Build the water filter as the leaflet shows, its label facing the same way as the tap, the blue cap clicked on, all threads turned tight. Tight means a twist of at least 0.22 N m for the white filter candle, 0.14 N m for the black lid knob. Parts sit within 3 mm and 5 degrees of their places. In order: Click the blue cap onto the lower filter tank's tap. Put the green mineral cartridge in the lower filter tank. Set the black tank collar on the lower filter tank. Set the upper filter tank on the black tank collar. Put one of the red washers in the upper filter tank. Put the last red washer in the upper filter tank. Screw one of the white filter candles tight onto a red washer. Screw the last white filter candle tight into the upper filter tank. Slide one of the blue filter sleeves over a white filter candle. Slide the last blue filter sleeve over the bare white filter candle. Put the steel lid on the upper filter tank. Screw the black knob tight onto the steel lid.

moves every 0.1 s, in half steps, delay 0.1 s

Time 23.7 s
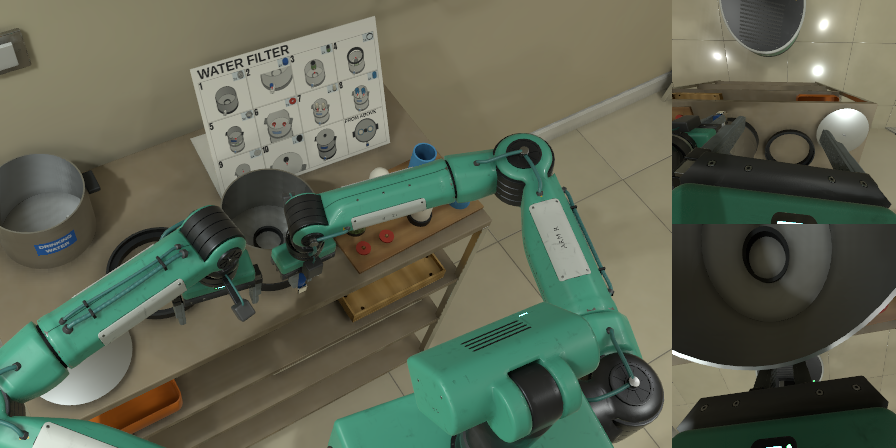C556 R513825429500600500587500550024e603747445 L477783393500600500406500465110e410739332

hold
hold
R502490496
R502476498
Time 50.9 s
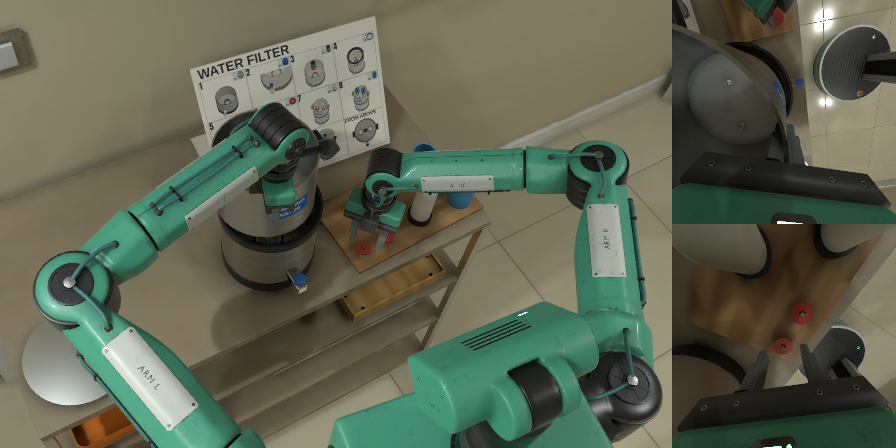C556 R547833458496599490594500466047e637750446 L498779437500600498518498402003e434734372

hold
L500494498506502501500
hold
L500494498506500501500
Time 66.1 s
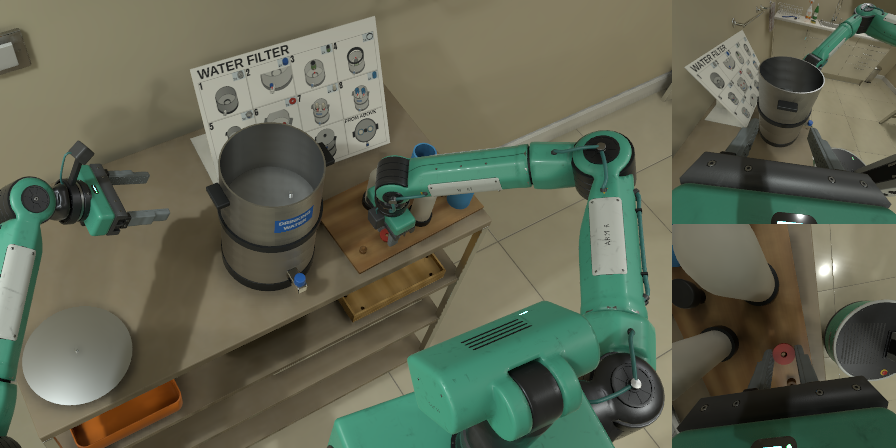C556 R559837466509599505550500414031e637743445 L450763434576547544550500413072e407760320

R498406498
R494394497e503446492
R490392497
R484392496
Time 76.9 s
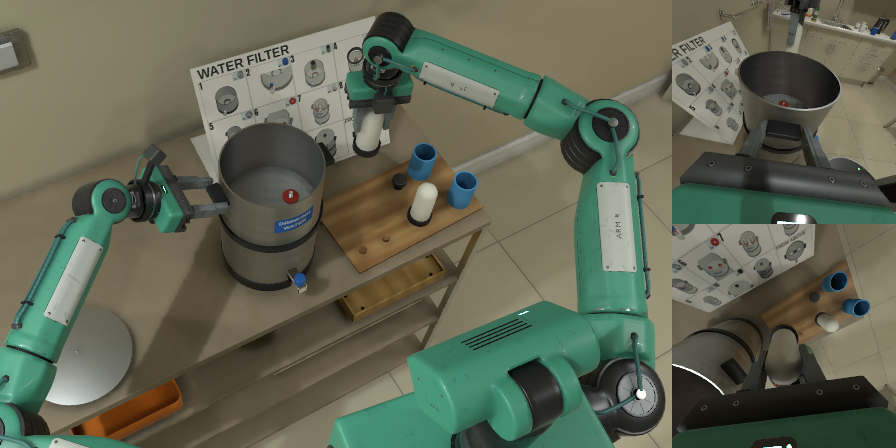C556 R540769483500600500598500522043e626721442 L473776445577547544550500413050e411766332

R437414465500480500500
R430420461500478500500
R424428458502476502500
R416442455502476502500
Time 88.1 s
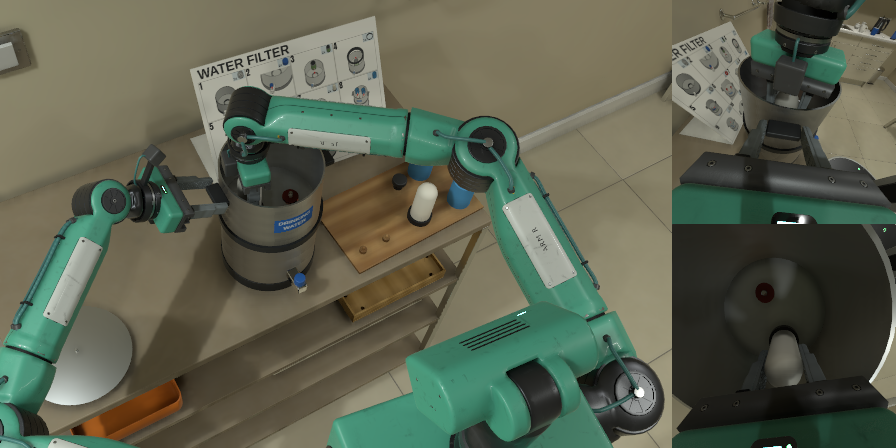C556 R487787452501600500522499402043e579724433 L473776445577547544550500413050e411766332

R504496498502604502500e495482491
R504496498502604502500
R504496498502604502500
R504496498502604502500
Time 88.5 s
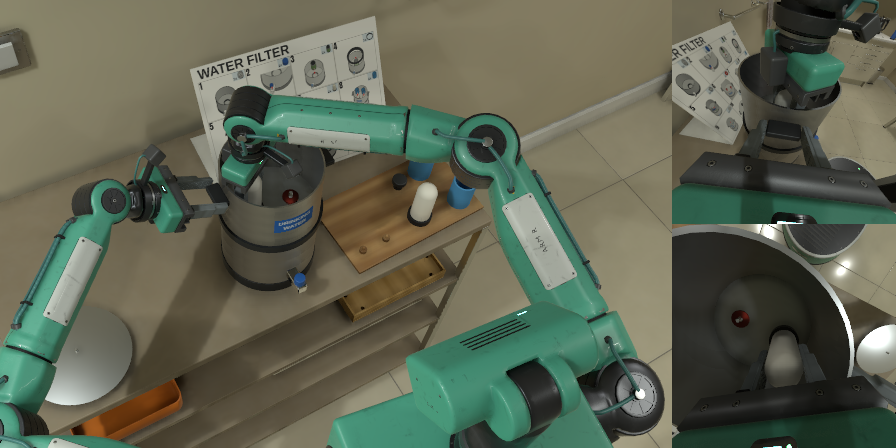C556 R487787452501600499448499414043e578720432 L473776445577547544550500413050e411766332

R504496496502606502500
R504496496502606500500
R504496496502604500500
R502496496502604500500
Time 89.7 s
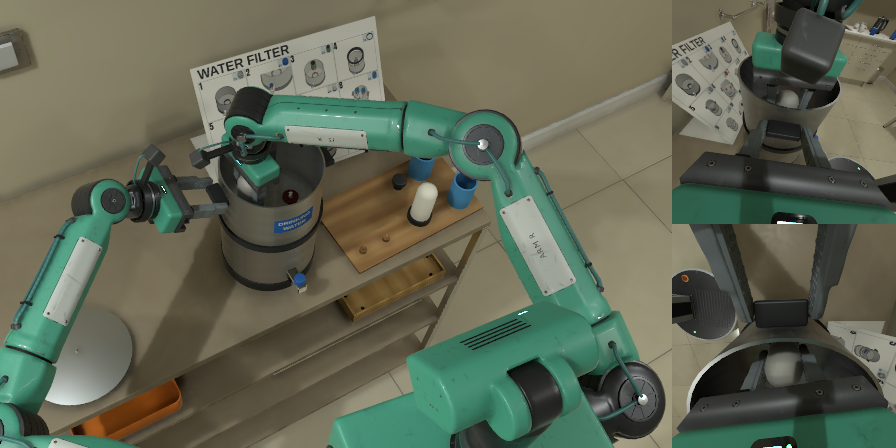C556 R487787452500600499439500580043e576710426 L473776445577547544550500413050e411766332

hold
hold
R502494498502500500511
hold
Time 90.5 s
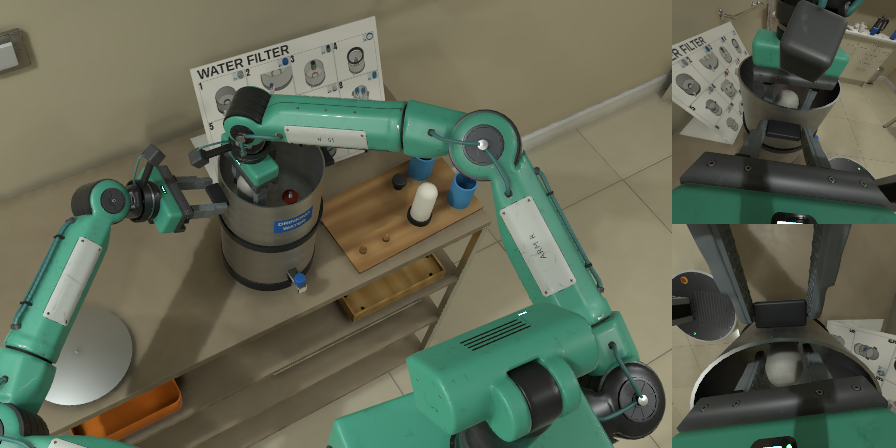C556 R487786452500600500440500580054e575710426 L473776445577547544550500413050e411766332

R504500498500408500500
R504498498500398500500
R504498498500396500500
R502498498502396500500
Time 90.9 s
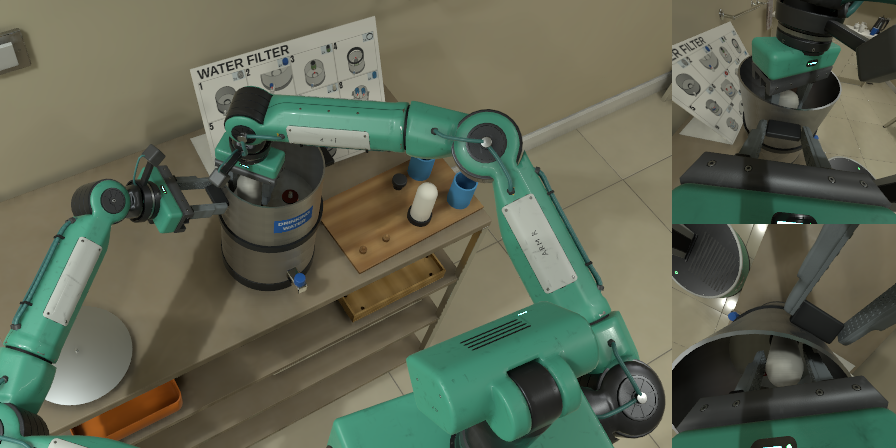C556 R487786452500600500403500525054e577713428 L473776445577547544550500413050e411766332

R502500498502396500500e495518506
R504498498500396498500
R504498498500396498500
R502500500500396500500
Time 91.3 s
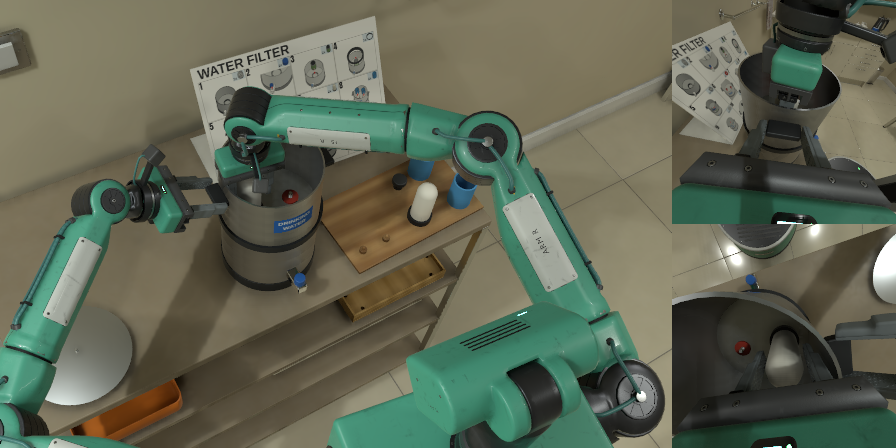C556 R487786452500600500413500451054e578716430 L473776445577547544550500413050e411766332

R504500500500396500500
R504498498500398500500
R502498496500396500500
R502498498500396500500
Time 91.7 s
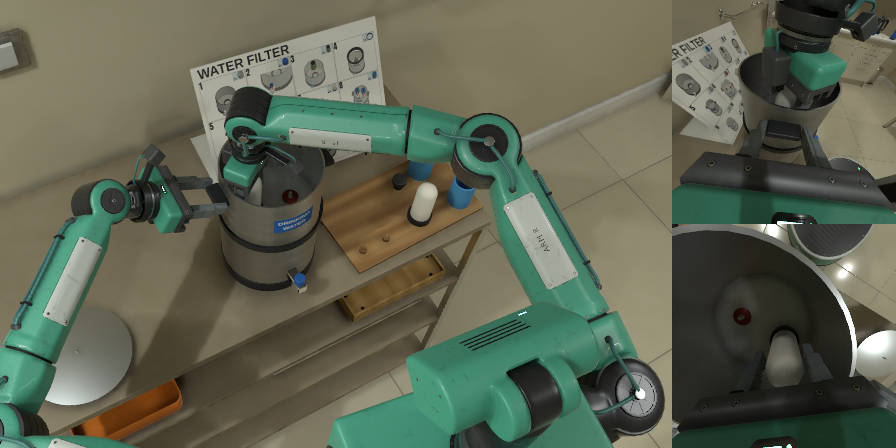C556 R487786452500600500462500408054e579721432 L473776445577547544550500413050e411766332

R502498498500396500500
R504498498500396500500
R504498498500396500500
R504498498500396500500e496512502
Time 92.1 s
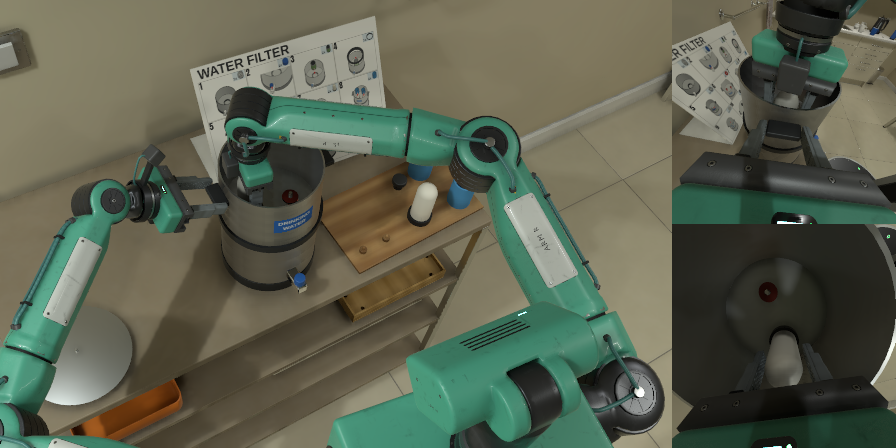C556 R487786452500600500537500407054e579724434 L473776445577547544550500413050e411766332

R504500498500396500500
R502498498500396500500
R502498498500396500500
R504498500500396500500
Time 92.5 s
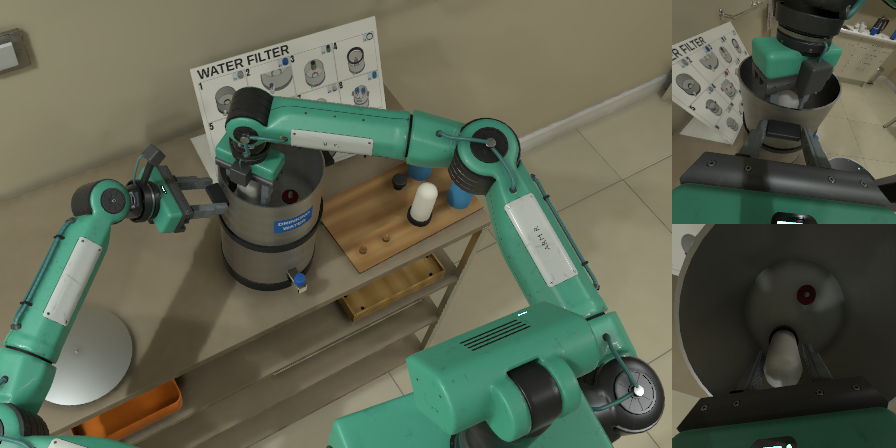C556 R487787452500600500594500467054e580727434 L473776445577547544550500413050e411766332

R504498498500396500500
R504500498502398498500
R502498498502410498500
R502498498500434500500
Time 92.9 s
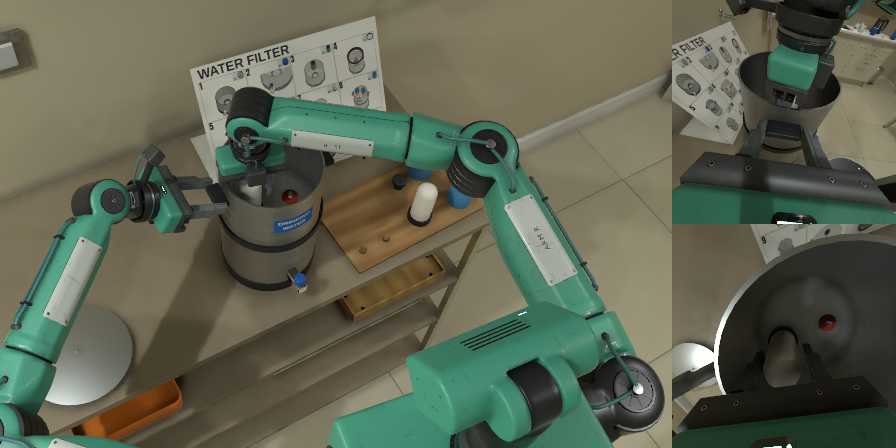C556 R487787452500600500592500540054e580729435 L473776445577547544550500413050e411766332

R502498498500462500500
R504498498500484500500
hold
hold
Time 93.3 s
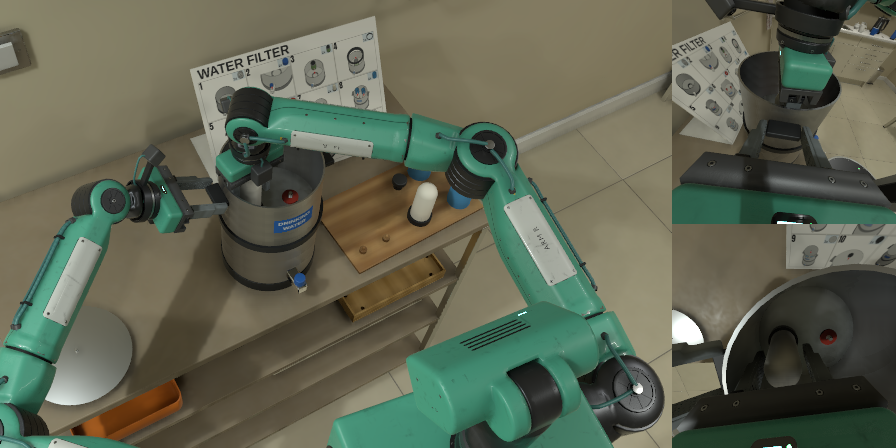C556 R487786452500600500579500562054e580730435 L473776445577547544550500413050e411766332

R502498498500500500460
R502498498500500500460
R502498498500500500460
R504498498500500500490
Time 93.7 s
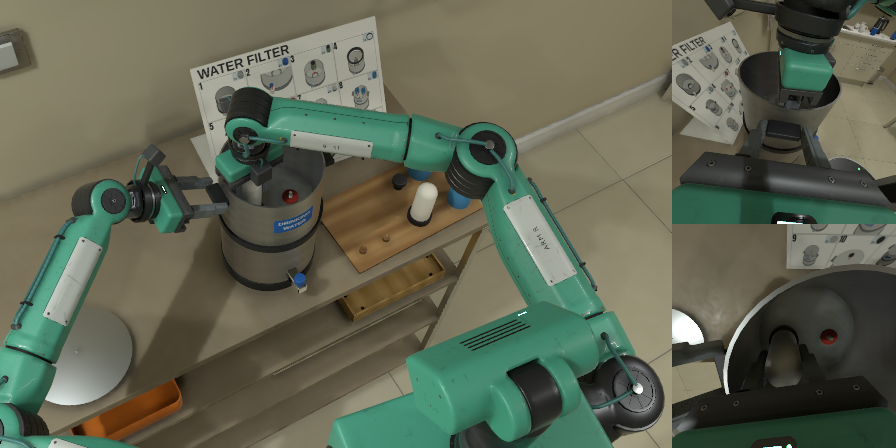C556 R487786452500600500579500562044e580730435 L473776445577547544550500413050e411766332

R504498498500508500490
R504498498500542500490
R504498498500580502500e496488496
R504498498500600502500
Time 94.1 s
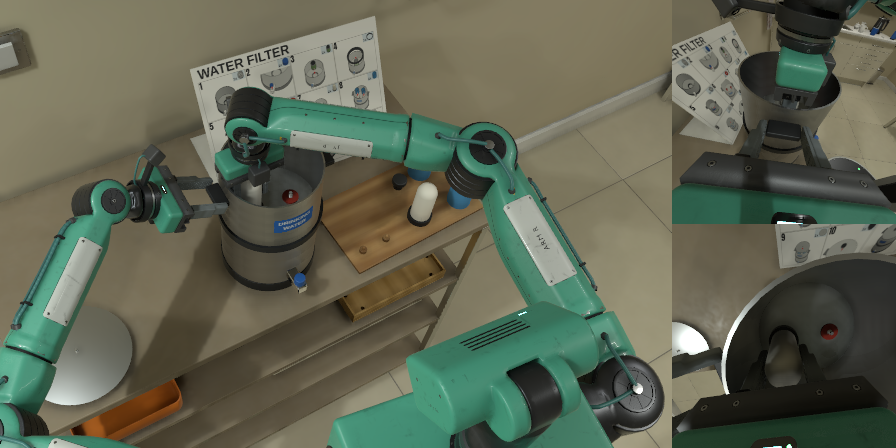C556 R487786452500600500590500544044e580730435 L473776445577547544550500413050e411766332

R504498498500604502500
R504498498500606502500
R504498498500606502500
R504498498500604502500
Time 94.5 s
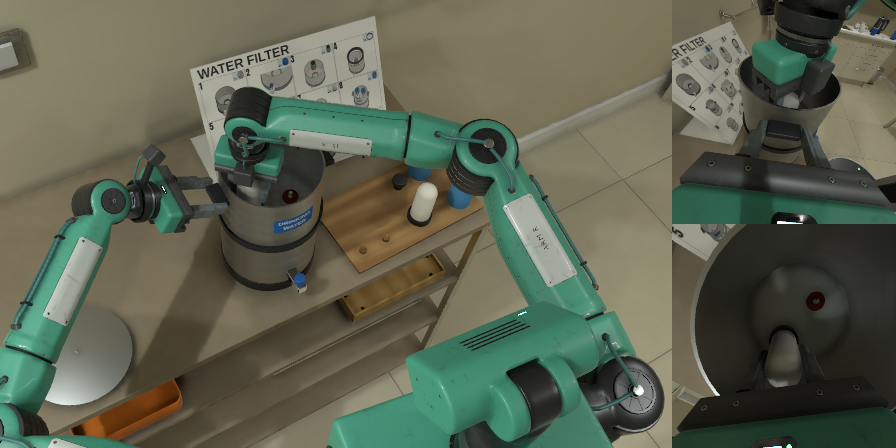C556 R487787452500600500598500480044e579727434 L473776445577547544550500413050e411766332

R504498498502604502500
R504496498502604502500
R504496498502606502500e495486493
R504496498502606502500
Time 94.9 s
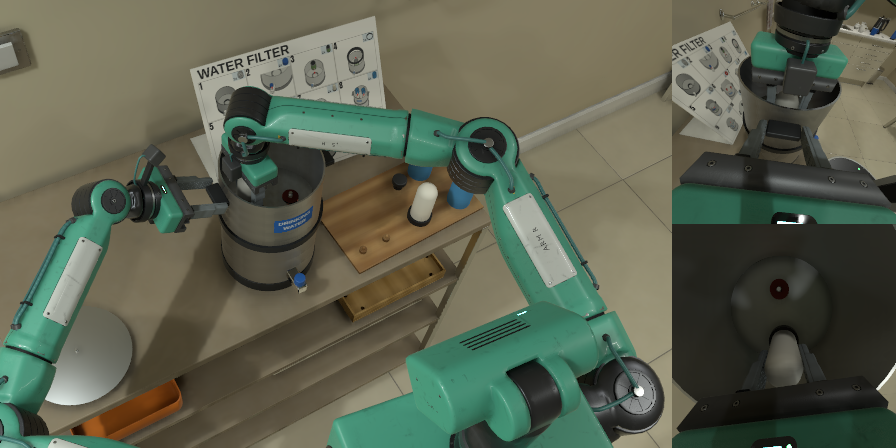C556 R487787452501600499549499413044e579725434 L473776445577547544550500413050e411766332

R504496498502606502500
R504496498502604502500
R504496498502604502500
R504496498502604502500
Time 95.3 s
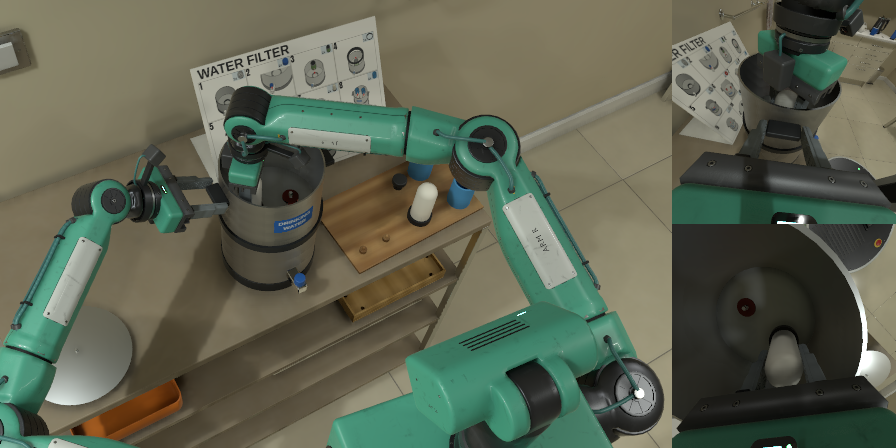C556 R487787452500600499484499401044e579722433 L473776445577547544550500413050e411766332

R504496498502604500500e491480489
R504496498502606500500
R504496498502606500500
R504496498502604500500
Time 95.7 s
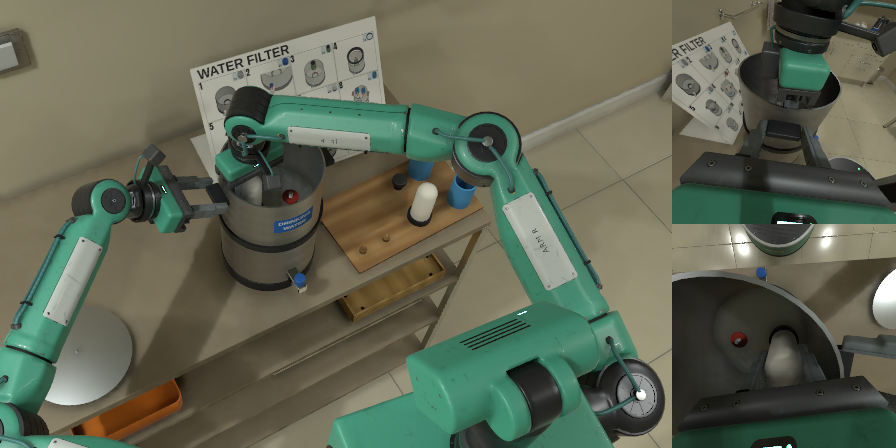C556 R487787452500600499414500448044e578718431 L473776445577547544550500413050e411766332

R504494498502604500500
R504494498502604500500
R502494498502606500500
R502494498502604500500e486480482
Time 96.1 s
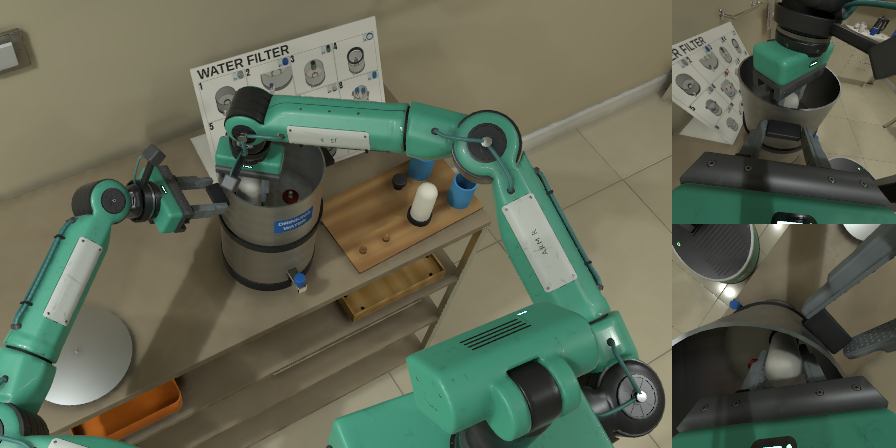C556 R487787452500600499401500512044e577715429 L473776445577547544550500413050e411766332

R502494496502600500500
R502494496502578500500
R502494498502552500500
R502494498502526500500
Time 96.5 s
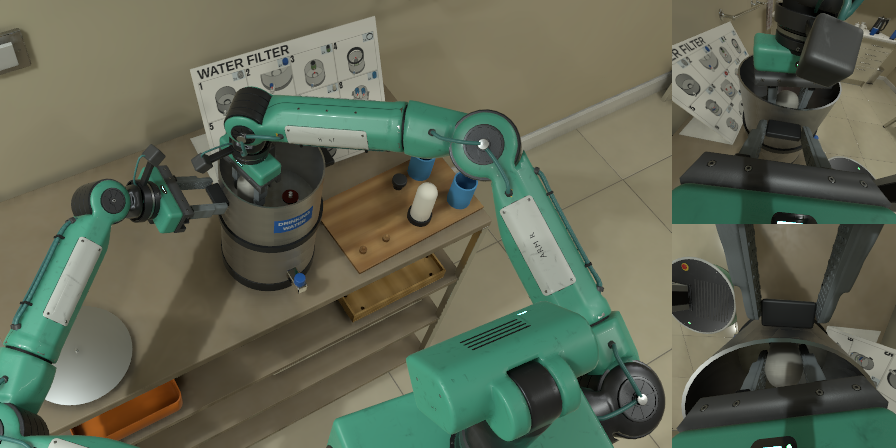C556 R487787452500600499435500576044e576711427 L473776445577547544550500413050e411766332

R502494498502510500500
hold
hold
R504494498502500500511
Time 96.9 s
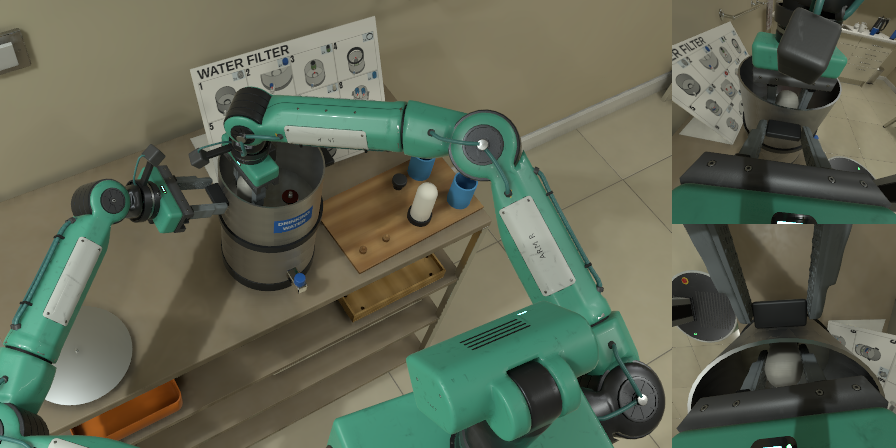C556 R487787452500600499441500581044e575710426 L473776445577547544550500413050e411766332

hold
hold
hold
R502500498500492500500
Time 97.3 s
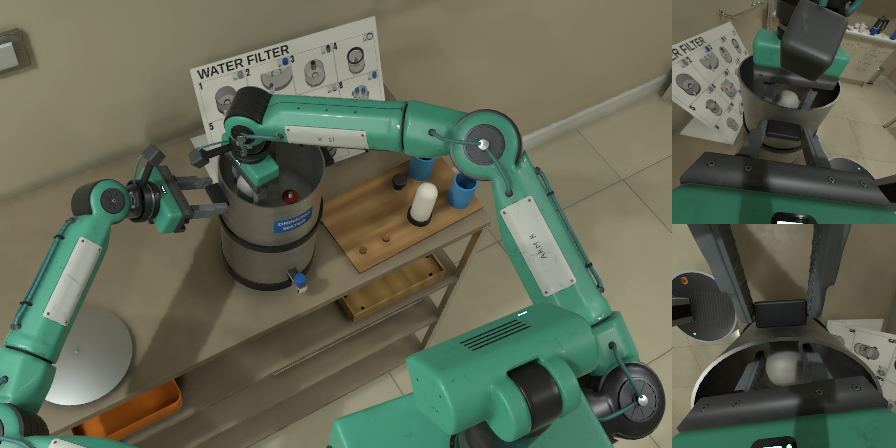C556 R487786452500600500441500581055e576710426 L473776445577547544550500413050e411766332

R502500498500456500500
R504500498500418500500
R504498500500400498500
R504498498500398498500
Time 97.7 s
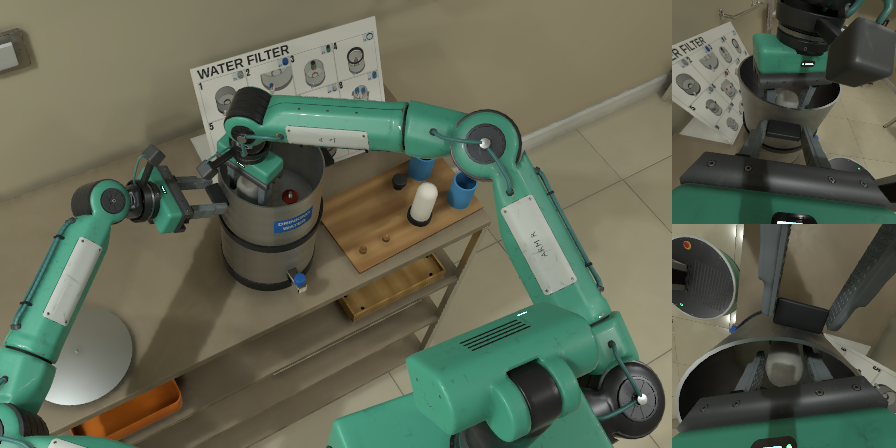C556 R487786452500600500414500551055e576712427 L473776445577547544550500413050e411766332

R502498498500396500500
R504498498500396500500
R504500498500396500500
R504498498500396500500
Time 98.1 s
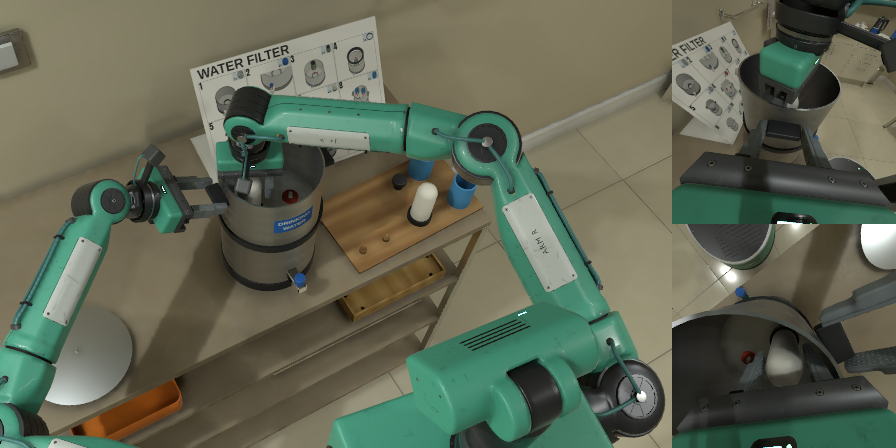C556 R487786452500600500401500487055e577716430 L473776445577547544550500413050e411766332

R504498498500396500500e497518506
R502498498500396500500
R502500498500396500500
R502500500500396500500
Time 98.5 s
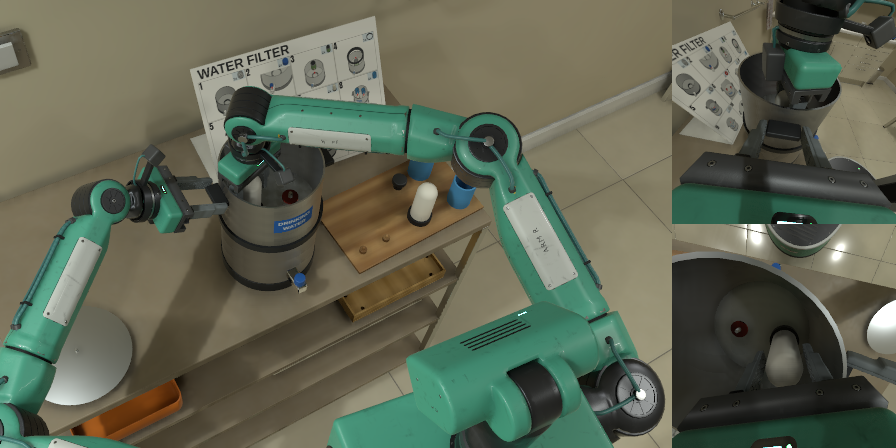C556 R487786452500600500445500416055e578719431 L473776445577547544550500413050e411766332

R504498500500396500500
R504496498500396500500
R504498498500396500500
R504498498500398500500
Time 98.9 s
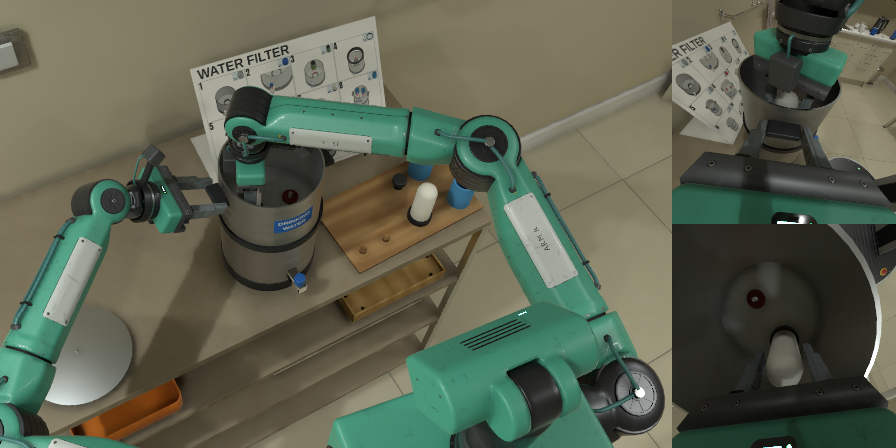C556 R487786452500600500519500402055e579723433 L473776445577547544550500413050e411766332

R502498498500398500500
R502500498500396500500e498512500
R504500498500396500500
R504498498500396500500
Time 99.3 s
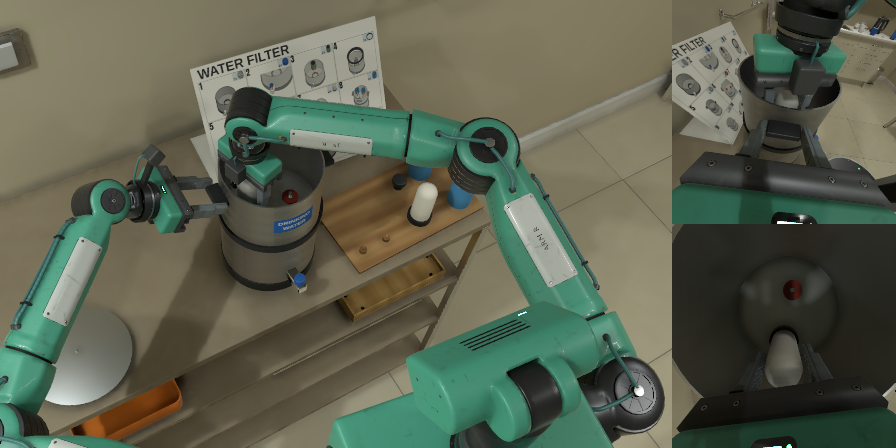C556 R487787452500600500575500434055e579726434 L473776445577547544550500413050e411766332

R504498498500396500500
R502498498500396500500
R502498498500396500500
R502498498500400498500
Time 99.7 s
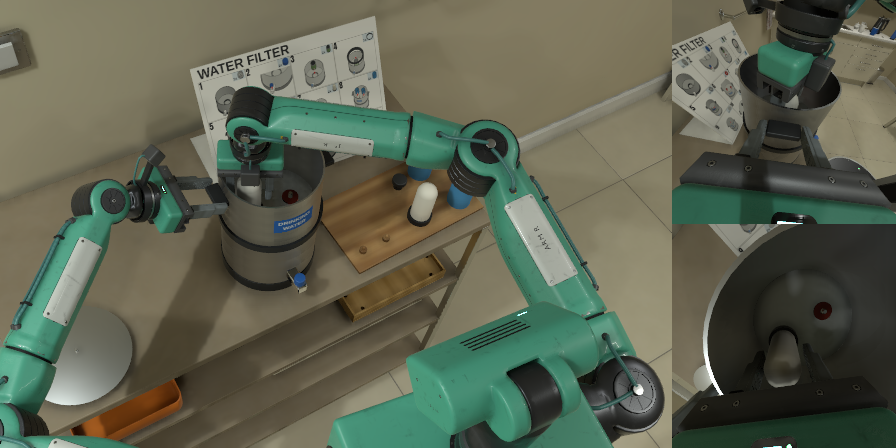C556 R487787452500600500599500514055e580728435 L473776445577547544550500413050e411766332

R504498498500422500500
R502498498500448500500
R504498498500472500500
hold
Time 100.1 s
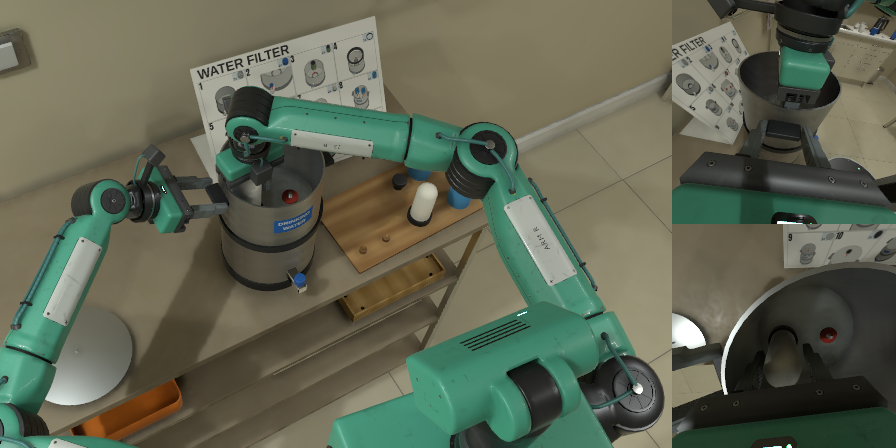C556 R487786452500600500580500560055e580730435 L473776445577547544550500413050e411766332

hold
hold
R502498498500502500460
R502498498500500500460
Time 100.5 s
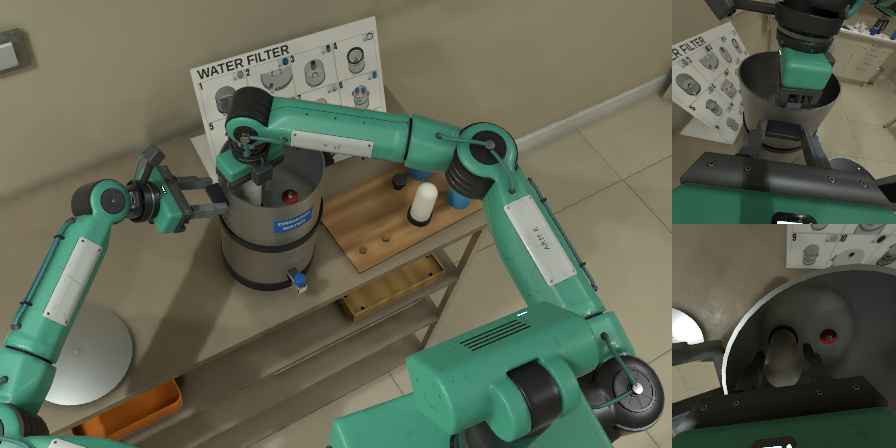C556 R487786452500600500579500562055e580730435 L473776445577547544550500413050e411766332

R502498498500500500460
R504498500502500500490
R504498500502524500490
R504498500500566500490
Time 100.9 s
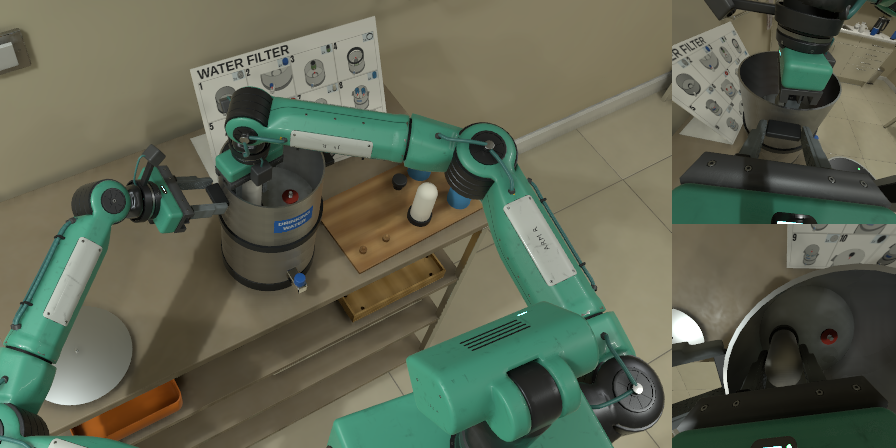C556 R487786452500600500580500560044e580730435 L473776445577547544550500413050e411766332

R504498500500596500500e497488494
R504498500500606500500
R504498500500608500500
R504498500500610500500
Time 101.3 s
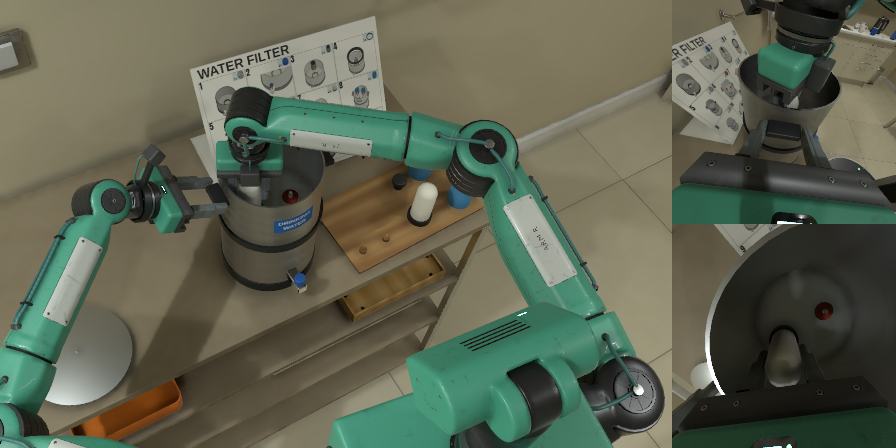C556 R487787452500600500600500497044e580728435 L473776445577547544550500413050e411766332

R504498500502610502500
R504496500502608502500
R504496500502606502500
R504496498502608502500e495484493
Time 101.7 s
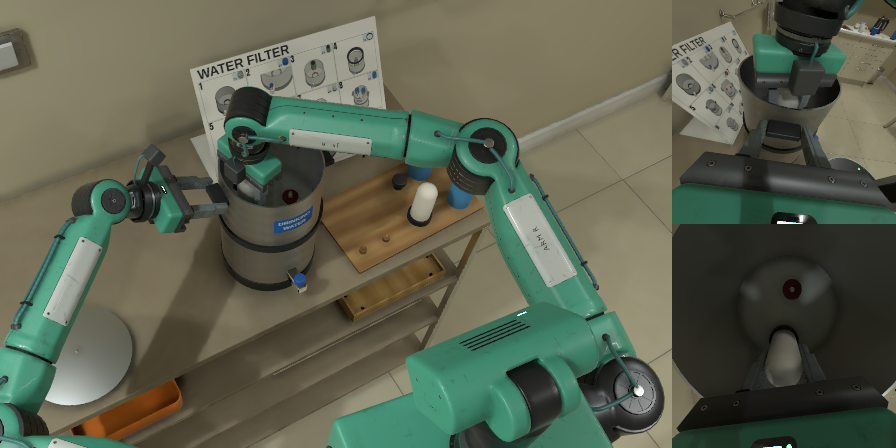C556 R487787452500600499575499434044e579726434 L473776445577547544550500413050e411766332

R504496498502608502500
R504496498502608500500
R504496498502608500500
R504496498502608500500
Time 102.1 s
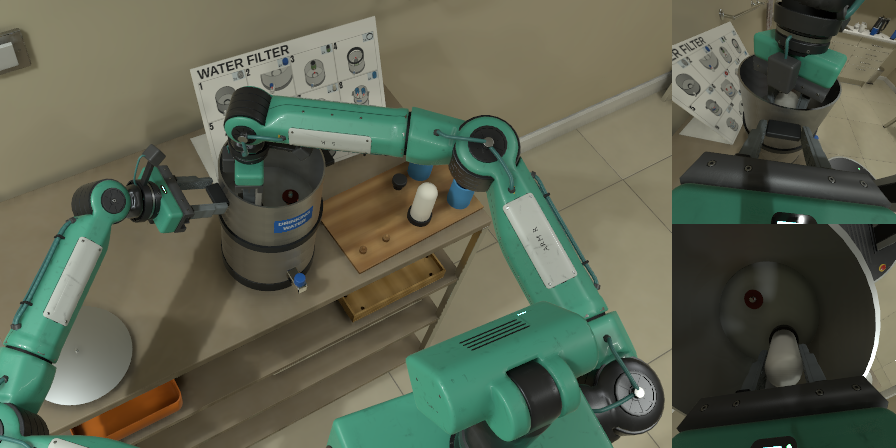C556 R487787452500600499495499400044e579723433 L473776445577547544550500413050e411766332

R504496498502606500500
R504496498502606500500e491482489
R504496498502608500500
R504496498502608500500
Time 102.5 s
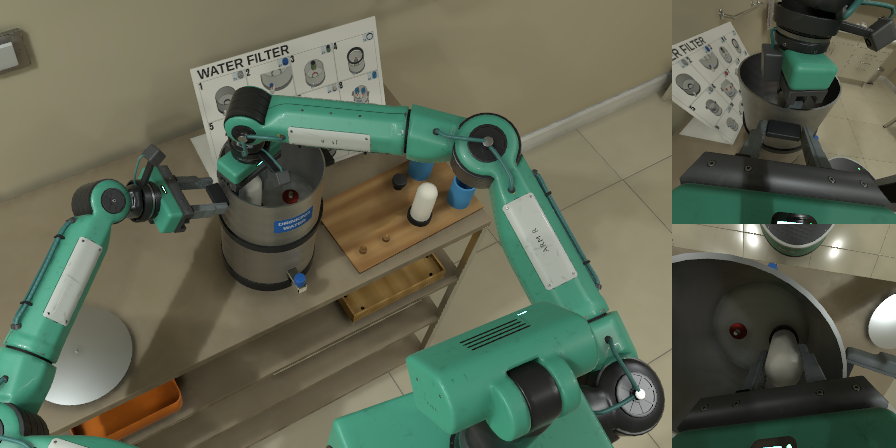C556 R487787452500600499433500426044e578720432 L473776445577547544550500413050e411766332

R504496496502608500500
R504494496502606500500
R504494496502604500500
R502494496502600500500e488482485
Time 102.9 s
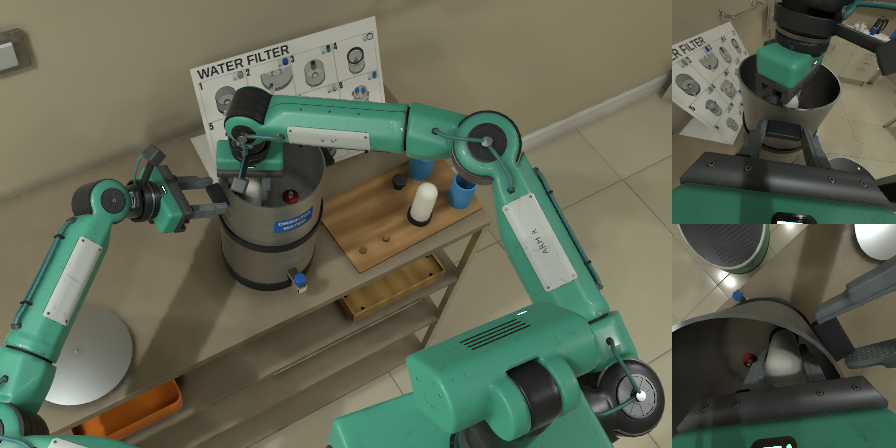C556 R487787452500600499400500495044e578716430 L473776445577547544550500413050e411766332

R502494496502584500500
R502494496502558500500
R502494498502538500500
R502494498502528500500
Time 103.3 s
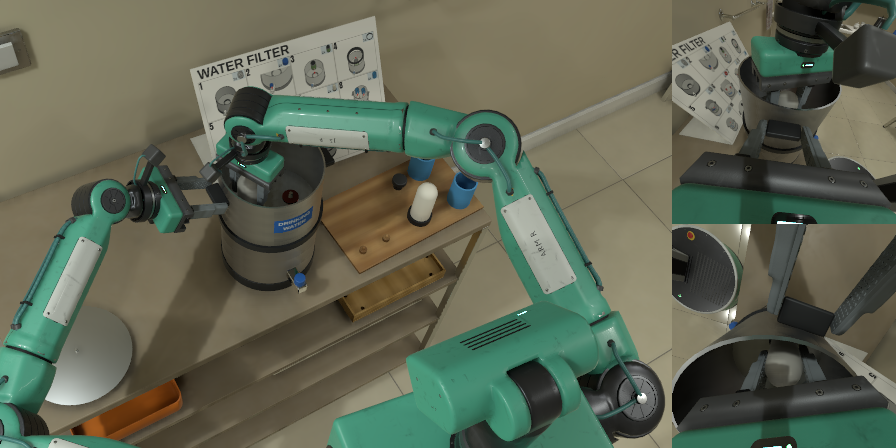C556 R487787452500600499416500555044e576713428 L473776445577547544549500413050e411766332

R502494498502520500500
R502494498502512500500
hold
hold
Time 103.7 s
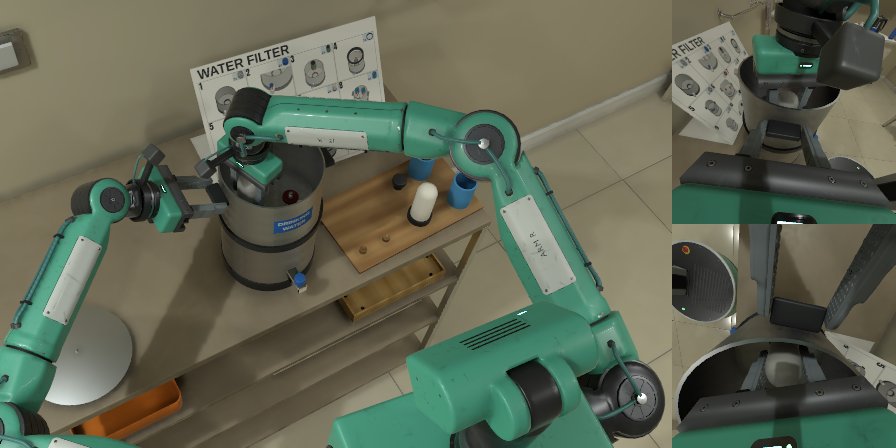C556 R487787452500600500422500563044e576712427 L473776445577547543549500413050e411766332

R502494498500504502510
hold
hold
R504500498
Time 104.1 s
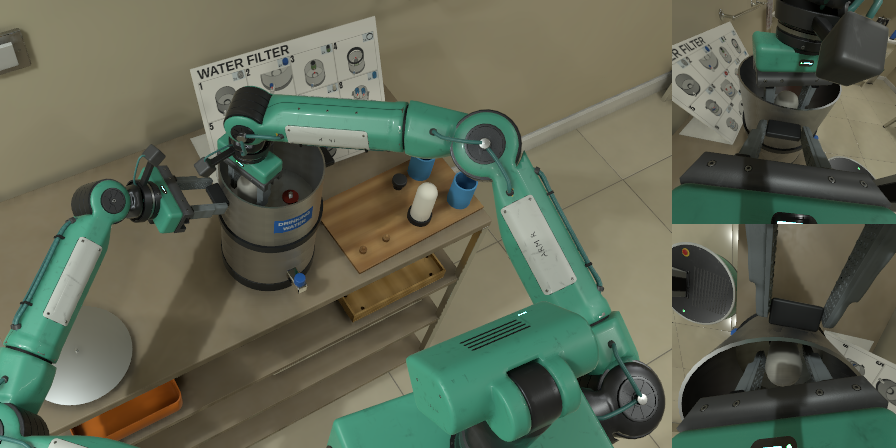C556 R487786452500600500423500564054e576712427 L473776445577547544550500413050e411766332

R504496498
R504476498
R502452498
R502426498
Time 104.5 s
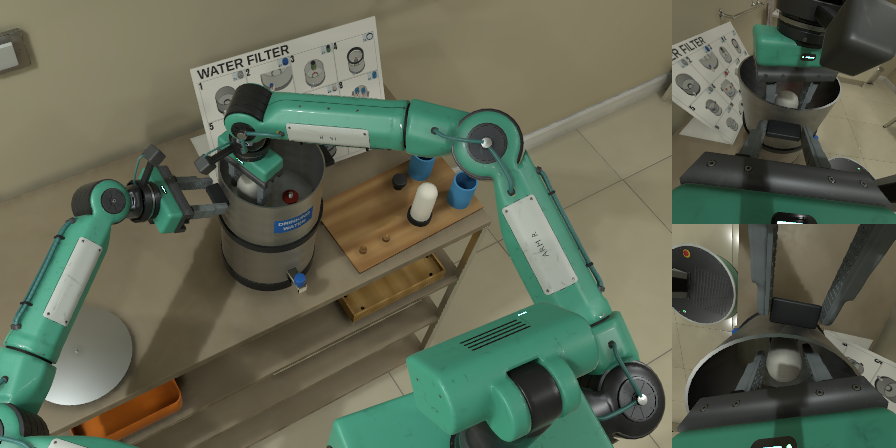C556 R487785452500600500424500565054e577711427 L473776445577547544550500413050e411766332

R504414498
R506426499500496500500
R510446499500490500508
R524456504500480500500
